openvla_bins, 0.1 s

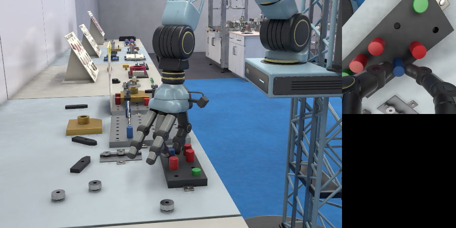R 2 91 1049, -2 97 22, -61 17 -77, 15, tips 0 -21 175, 30 119 162, 0 18 177, -30 119 162. Base. Camera 427, -1 -96 -27

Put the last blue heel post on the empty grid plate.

128 121 127 128 128 128 0 128 128 128 128 126 130 128 128 128 128 126 130 128 128 128
